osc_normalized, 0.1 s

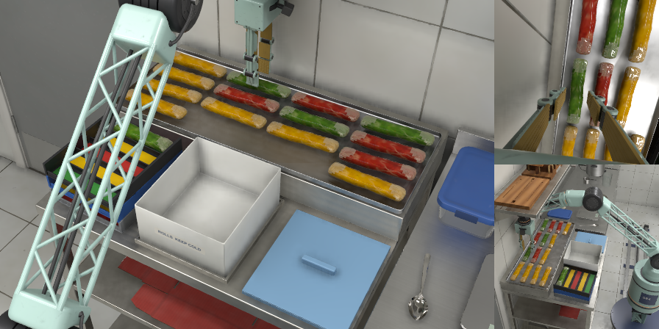R 129 -957 143, 0 1 -100, -1 100 1, 54. Base. Camera -560 349 1209, 35 -63 -69, -88 -48 0

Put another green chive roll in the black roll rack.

[-0.004, -0.002, -0.008, 0.000, 0.000, 0.000, 0.38, 0.000, 0.000, 0.000]
